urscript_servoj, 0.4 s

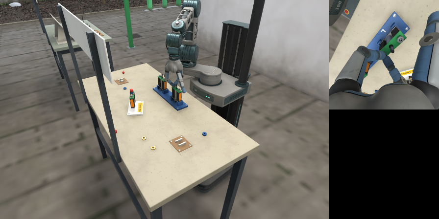R joints 67 -96 -12 132 0 60 39, 340 -37 128, 0 0 -100, 98 -18 0, 0, tips 0 -9 154, 116 0 145, 0 8 154, -115 0 145. Torso joints 575. Base. Camera 1042 829 732, -48 -66 -58, -80 60 -2
servoj([1.1774, -1.6701, -0.2169, 2.3075, 0.0010, 1.0469, 0.6746])
rq_move(255)
set_thumb([0.000, -0.009, 0.154])
set_index([0.116, 0.000, 0.145])
set_middle([0.000, 0.008, 0.154])
set_ring([-0.115, 0.000, 0.145])
set_torso([0.575])
set_base([0.000, 0.000, 0.0000])

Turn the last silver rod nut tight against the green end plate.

servoj([1.1734, -1.6648, -0.2123, 2.3102, -0.0005, 1.0445, 1.2694])
set_thumb([0.000, 0.005, 0.146])
set_index([0.105, 0.000, 0.153])
set_middle([0.000, -0.015, 0.138])
set_ring([-0.104, 0.000, 0.152])
